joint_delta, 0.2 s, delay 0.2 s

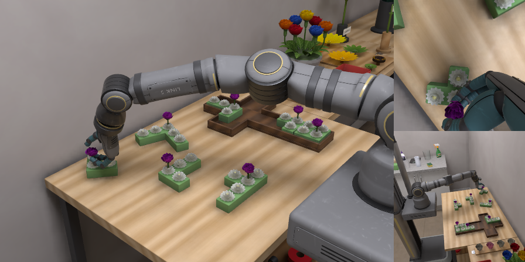R joints -6 82 60 40 104 -57 36, 684 239 70, 86 15 -48, -47 -8 -88, 24, tips 13 21 104, 18 57 106, 4 58 105. Torso joints 542. Base. Camera -125 756 647, 58 -64 -49, -75 -67 -1

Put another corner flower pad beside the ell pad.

R504499498510498504506479t500503500i500494500m500492500 B500500500
